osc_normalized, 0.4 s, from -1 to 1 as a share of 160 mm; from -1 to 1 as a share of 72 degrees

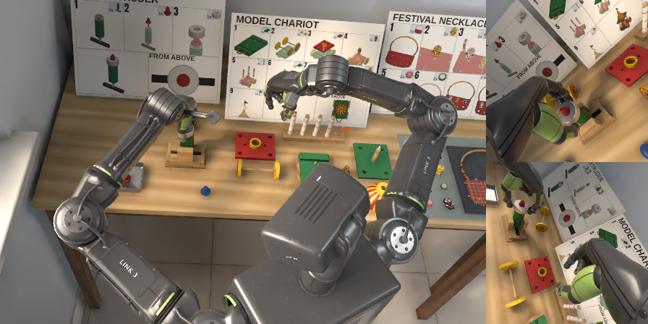R 448 -185 201, 0 1 -100, 97 26 0, 17, tips 15 25 124, 15 69 125, 6 44 74, -9 40 66, -21 39 59. L 545 20 125, -1 -1 -100, -77 63 0, 40, tips 15 -20 124, 24 -73 125, 6 -75 126, -10 -43 57, -22 -42 52. Base. Camera -202 369 1132, 48 -35 -81, -49 -87 9

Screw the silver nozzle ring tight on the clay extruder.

[0.000, 0.000, 0.000, 0.000, 0.000, 0.000, 0.65, 0.000, 0.000, 0.000, 0.000, 0.000, 0.000, 0.000, 0.000, 0.000, 0.000, 0.000, 0.000, 0.000, 0.000, 0.000, 0.003, -0.006, -0.002, 0.009, 0.007, 0.578, 0.17, 0.000, 0.000, 0.000, 0.000, 0.000, 0.000, 0.000, 0.000, 0.000, 0.002, 0.004, 0.032, 0.002, 0.013, 0.027, 0.000, 0.000, 0.000]
